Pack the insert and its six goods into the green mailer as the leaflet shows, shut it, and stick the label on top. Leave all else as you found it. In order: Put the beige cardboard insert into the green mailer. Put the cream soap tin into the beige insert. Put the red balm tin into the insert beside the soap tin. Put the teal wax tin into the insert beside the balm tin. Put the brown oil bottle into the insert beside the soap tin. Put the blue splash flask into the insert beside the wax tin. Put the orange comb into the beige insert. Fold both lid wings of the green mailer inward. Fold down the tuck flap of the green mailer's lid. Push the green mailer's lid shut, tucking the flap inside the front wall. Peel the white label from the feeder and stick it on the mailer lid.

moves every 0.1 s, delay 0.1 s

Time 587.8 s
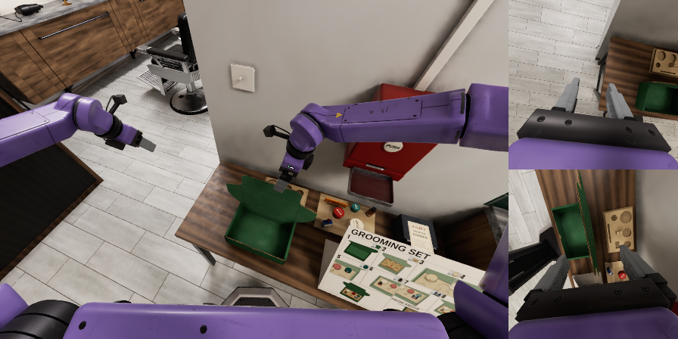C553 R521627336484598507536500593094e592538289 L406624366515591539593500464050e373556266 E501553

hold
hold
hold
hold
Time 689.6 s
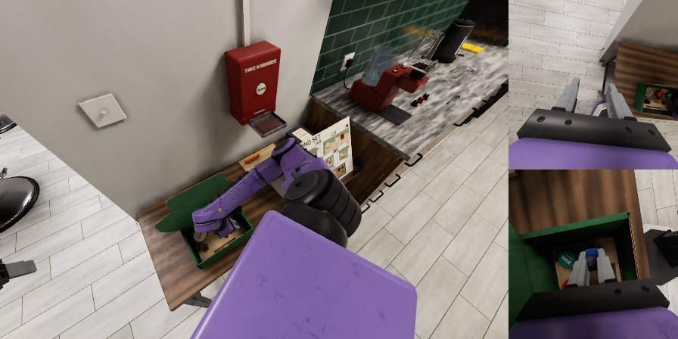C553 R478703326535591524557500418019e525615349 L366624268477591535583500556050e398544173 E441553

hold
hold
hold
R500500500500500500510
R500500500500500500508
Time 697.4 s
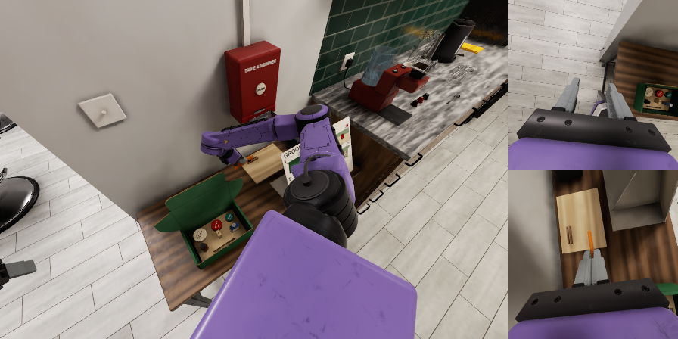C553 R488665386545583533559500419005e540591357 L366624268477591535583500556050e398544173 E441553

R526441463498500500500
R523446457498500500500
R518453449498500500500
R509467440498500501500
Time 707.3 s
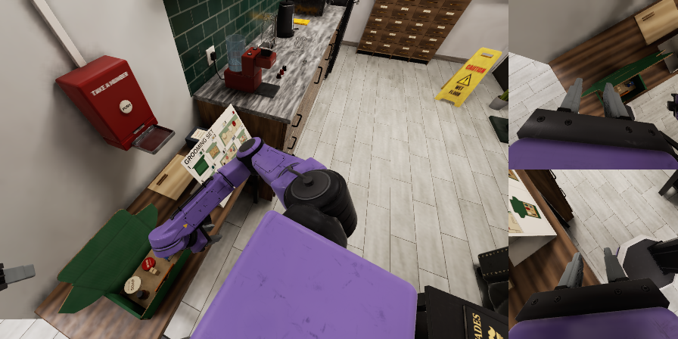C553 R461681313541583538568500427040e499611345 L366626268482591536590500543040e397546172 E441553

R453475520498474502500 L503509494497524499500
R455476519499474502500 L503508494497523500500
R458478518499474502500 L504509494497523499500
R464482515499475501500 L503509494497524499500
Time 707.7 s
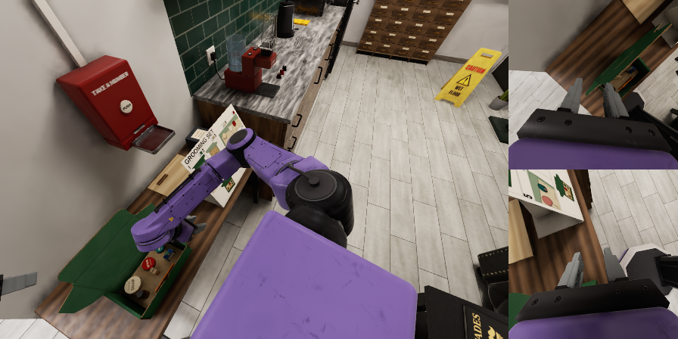C553 R446673319528584546586500449040e493603346 L367629266493593537598501518040e396550170 E441553

R472486511499476499500 L503510493497524499500
R479489508499476498500 L502511492498522500500
R483491507499475498500 L503515490498520500500
R484492506499474498500 L503524485498520500500
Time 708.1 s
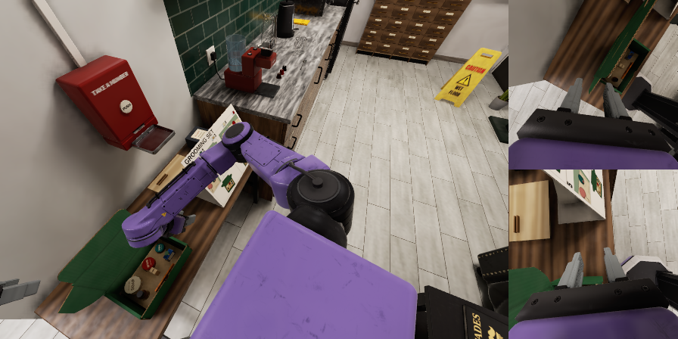C553 R437668323516584551596498473040e490598346 L368632263502594535600500493040e395553170 E441553

R485493505499474497500 L503535480497520500500
R485494505499474497500 L502545476497521501500
R485494505499474497500 L502550476497521501500
R485494504498474497500 L502548483498516501500
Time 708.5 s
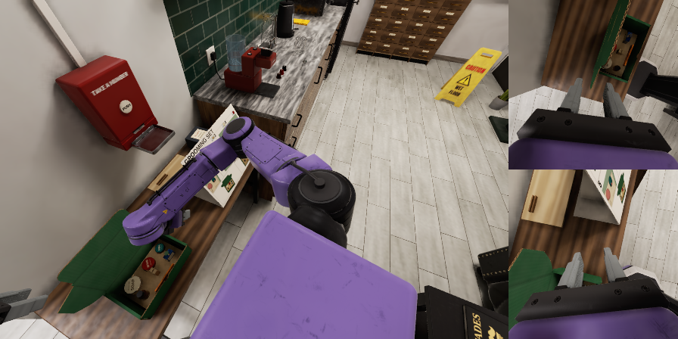C553 R432666325503585553600495502040e491595348 L369643257509595531596500471040e394558169 E441553

R486493504498474497500 L503543492499510500500
R486493504498474497500 L503529499
R487493504499474497500
R487494503499474497500e513498507 L501505501
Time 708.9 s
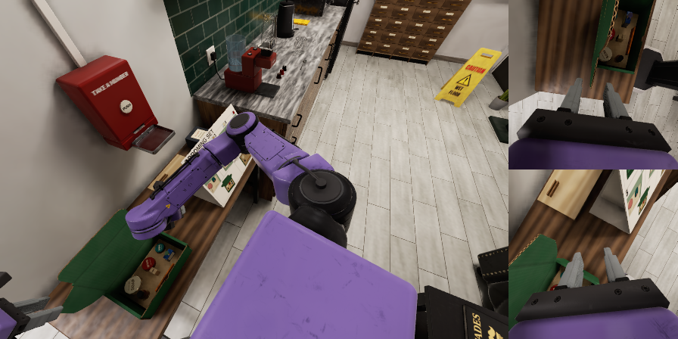C553 R428664326492586550595492530040e493593350 L370655255513595528592500460040e392565170 E441553

R487494503499474498500e514498507
R487494502498474498500
R487494503499474498500
R487494503499474497500
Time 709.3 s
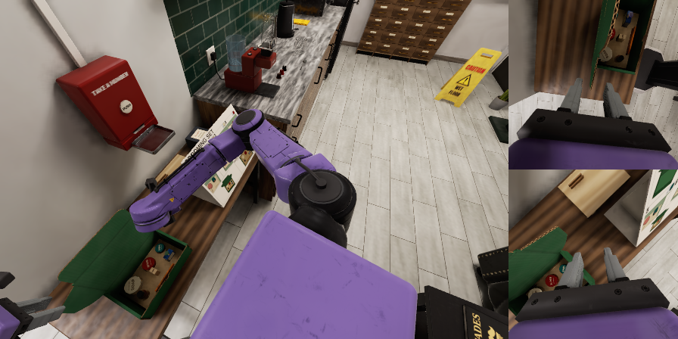C553 R424662327480587545583490555040e497592352 L370656255513595528592500460040e392565170 E441553

R487494503499474497500
R488494502498474497500
R489494502498474497500
R489494501498474497500
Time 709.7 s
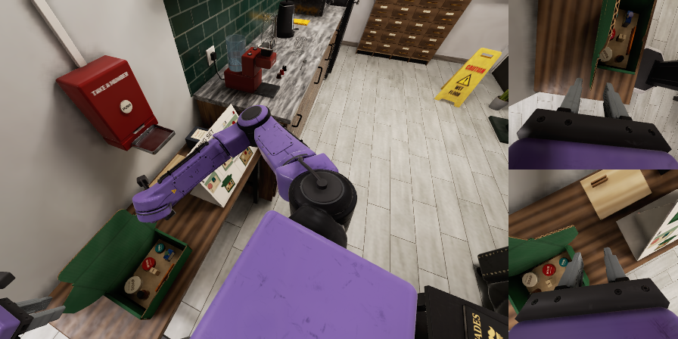C553 R420661328472588537563488576040e501590354 L370656255513595528592500460040e392565170 E441553

R489495501499474498500
R489495501499474498500
R490495501499474498500
R490494501498474497500
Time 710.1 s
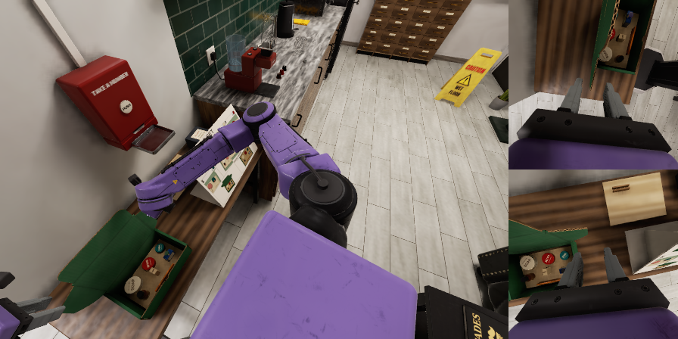C553 R416659328465590527539487591040e504589355 L370656255513595528592500460040e392565170 E441553

R490494501498474497500 L500500500
R490495502498474497500
R491495501498474497500e505497502
R491495501499474497500e503499501
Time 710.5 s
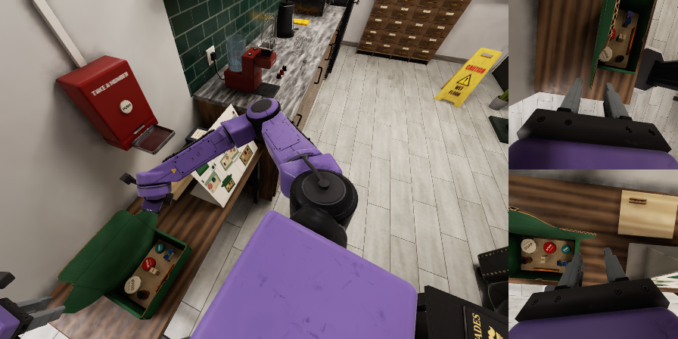C553 R413657328462591515511488599040e506587356 L370656255513595528592500460040e392565170 E441553

R491494501499474497500
R491494501499474497500
R491495501498474497500
R491495501498474497500
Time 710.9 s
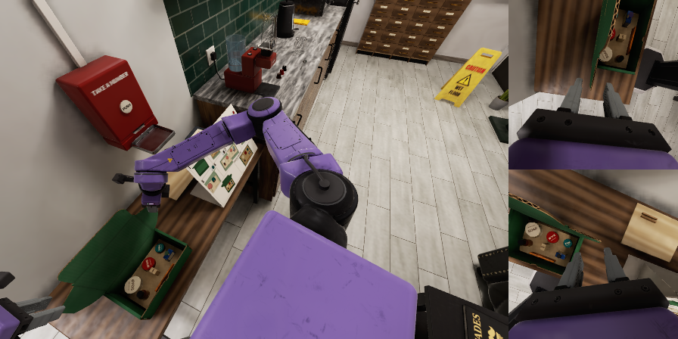C553 R410656328463593503482489598040e507586357 L370656255513595528592500460040e392565170 E441553

R492495501498474497500
R492494501498474498500
R492494501499474498500
R492494501499474498500
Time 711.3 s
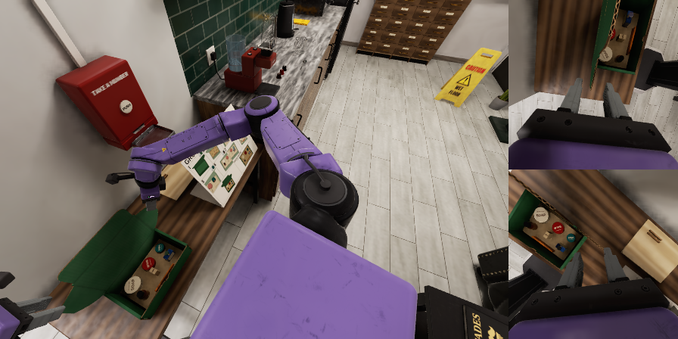C553 R408654329467594491455492589040e505585356 L370656255513595528592500460040e392565170 E441553

R493495501499474497500
R493495501498473497500
R493495501498473497500
R493496501499473497500
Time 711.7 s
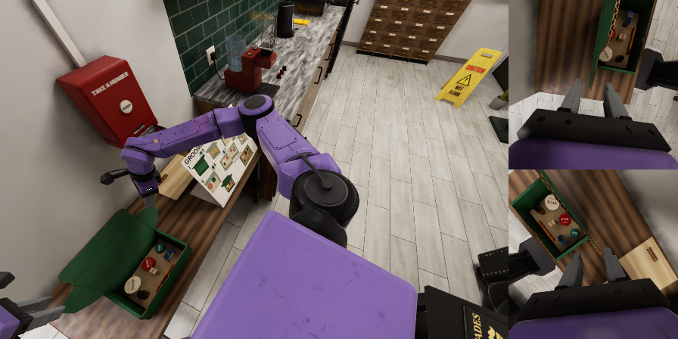C553 R405653329474595482432495573040e501583355 L370656255512595528592500460040e392565170 E441553

R495497501499474497500
R496499500499474497500
R496501499499475497500
R494508498499482498500
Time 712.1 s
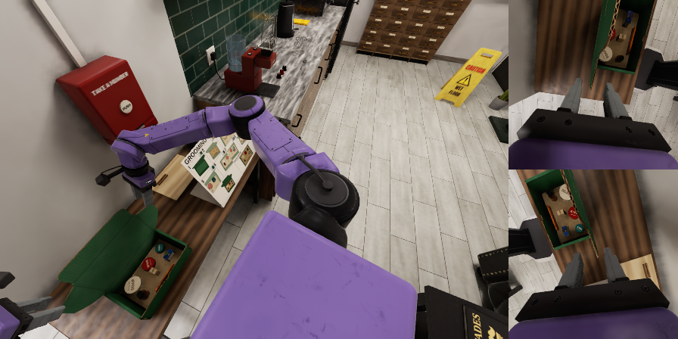C553 R403652329483595474414499551040e495582353 L370656255512595528592500460040e392565170 E441553

R493515496
R494515496
R497510497500499500500
hold
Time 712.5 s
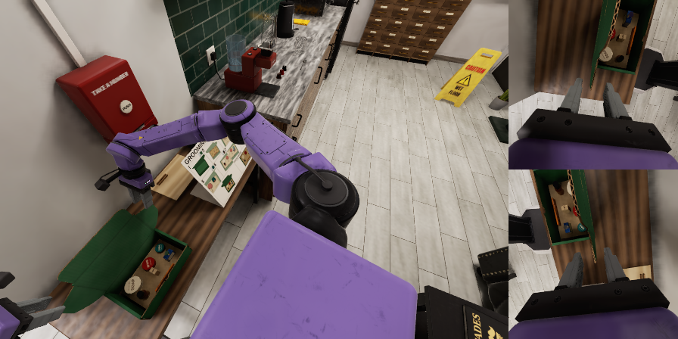C553 R402656328488595471408500540040e490584350 L370656255513595528592500460040e392565170 E441553

hold
hold
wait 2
R499510499 L501507504
R498521497 L503513507
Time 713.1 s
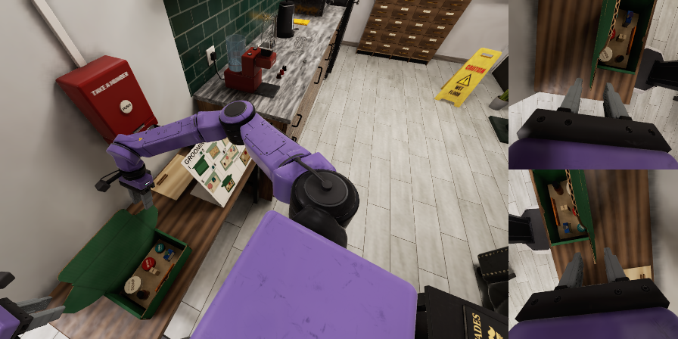C553 R401656328488595472408500539040e489584350 L370656255513595528592500460040e392565170 E441553

R497530494 L504520509
R497532493500500500460 L503522509
R497523494 L502523508
R499513496 L503521507
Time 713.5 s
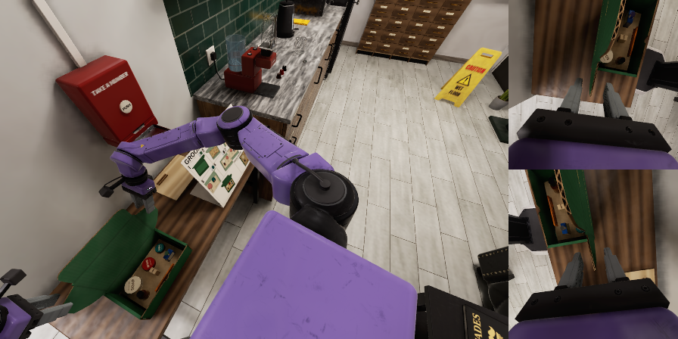C553 R400663327488595471408500539035e488588348 L371661257513595528592499460040e391568173 E441553

L502515505
hold
hold
L499502500500500500460
